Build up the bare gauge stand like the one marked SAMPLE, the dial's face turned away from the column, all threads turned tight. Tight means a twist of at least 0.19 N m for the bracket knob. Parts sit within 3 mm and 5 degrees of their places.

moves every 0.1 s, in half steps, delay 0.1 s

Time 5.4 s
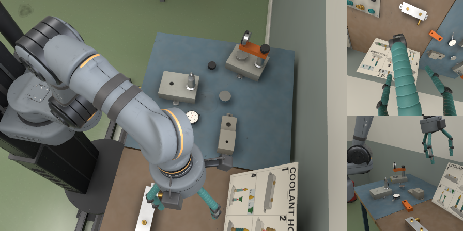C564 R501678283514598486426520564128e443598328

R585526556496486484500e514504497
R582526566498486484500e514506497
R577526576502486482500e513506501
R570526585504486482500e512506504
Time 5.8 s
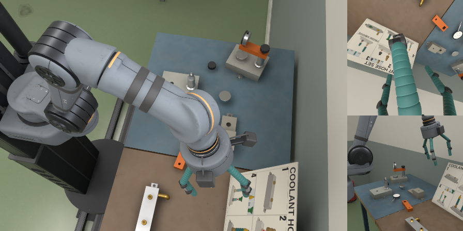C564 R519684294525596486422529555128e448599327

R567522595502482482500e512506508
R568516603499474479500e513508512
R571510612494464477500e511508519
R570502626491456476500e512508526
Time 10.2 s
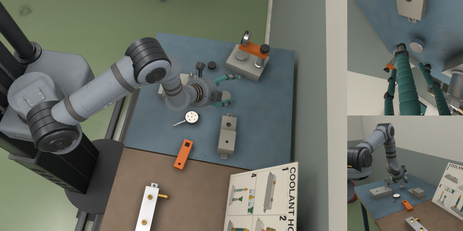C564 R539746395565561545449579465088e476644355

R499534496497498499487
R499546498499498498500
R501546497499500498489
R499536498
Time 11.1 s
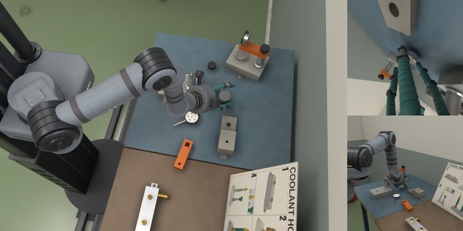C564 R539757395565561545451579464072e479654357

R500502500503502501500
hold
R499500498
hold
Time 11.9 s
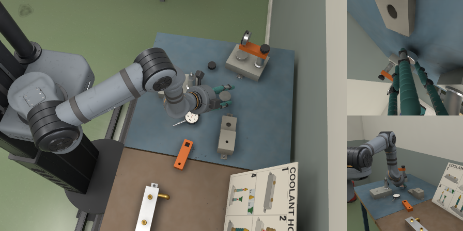C564 R539758395565561545450579465055e479655357

R498448501
R494420502500498500500
R491400503500496500500
R475392507500496500500
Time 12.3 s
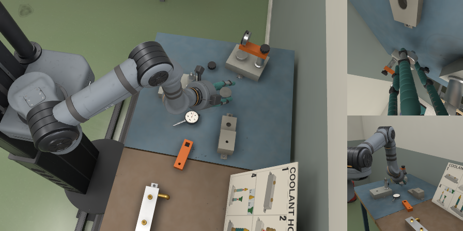C564 R538748395565561545450579465055e476645355

R455396512500494500500
R431412521500494500500
R412430526500492500500
R398450529502492499500
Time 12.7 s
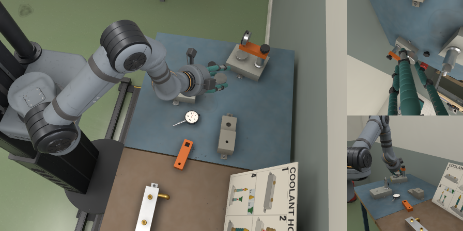C564 R529726397563562547451579463055e464625353

R391466529502492499500
R388478531500492500500
R390490530500492500500e428482518
R396520530501492502500e439512527
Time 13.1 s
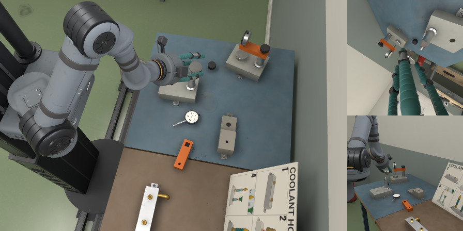C564 R506717404561561551454579460055e449615356

R408554523501492502500e469542548
R440584516500494500500
R472602510498494501500
R489592504
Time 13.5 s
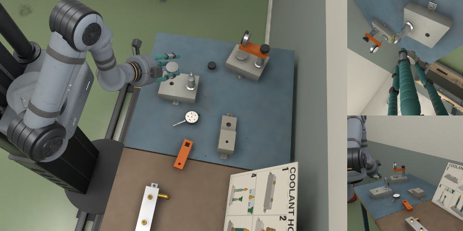C564 R487728409558561554456579458055e441624366

R496570500501496502500
R497542497
R499520498
hold
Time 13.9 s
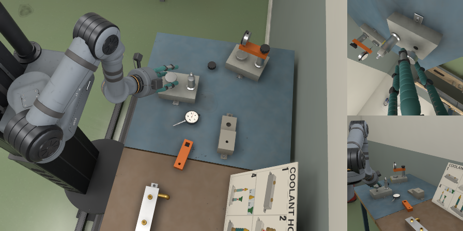C564 R485744410556561555456579457055e445640372

hold
hold
hold
hold
hold
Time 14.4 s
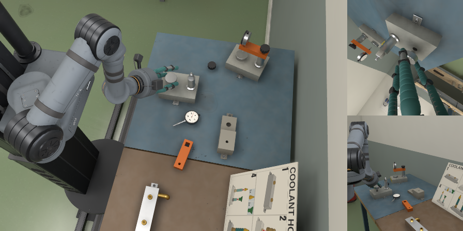C564 R485745410556562555456579457055e446640372

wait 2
R500500500
R500504500
R500506500
R500508500e505510507
R500508500e505510507
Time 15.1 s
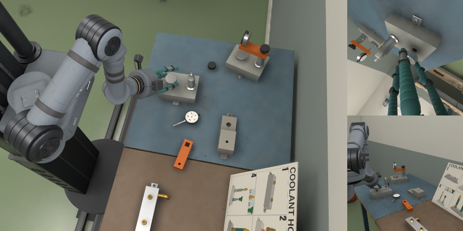C564 R486746410556561555456579457055e446641372

R500508500e504510505
R500506500
R498508501
R497510499
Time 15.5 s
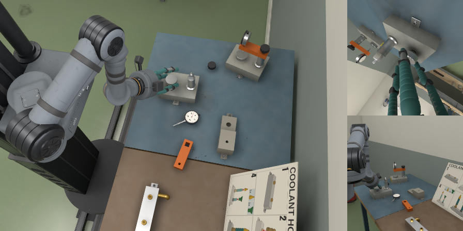C564 R486748410556562555456579457055e447643373

R499508498
R499508498
R497508499
R497508499
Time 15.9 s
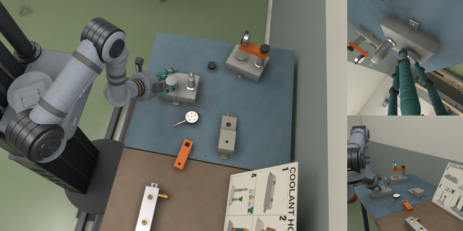C564 R486750410556561555456579457055e447646374

R498510501500500500500
hold
R499506498
hold
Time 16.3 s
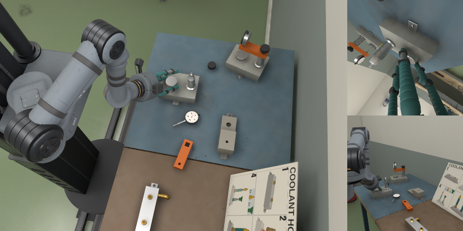C564 R486751410557561556457579457055e447648374

hold
R499502498499500503510
R499498498499500503511
R499498498500500500500
hold
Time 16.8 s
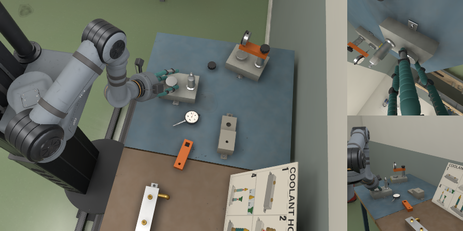C564 R486751410556561555456579457061e447647374

hold
hold
hold
R500478496
R503454484
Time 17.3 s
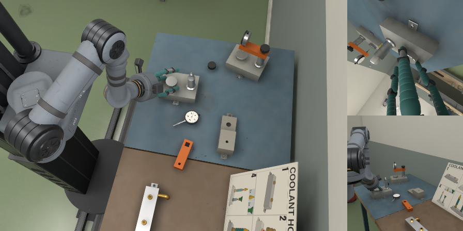C564 R485751410557561556457579457066e447647374

R508452448498494501500
R514466412498488501503
R519484389499484503503e561480365
R520498380499480503500e550490335
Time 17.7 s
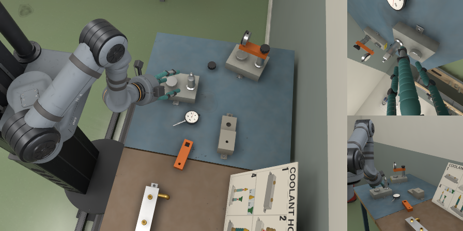C564 R487742399554562557458579454067e452637362

R518504376497476503500e542496331
R516508377496476501500
R519510378499476503500
R520510380499476503500
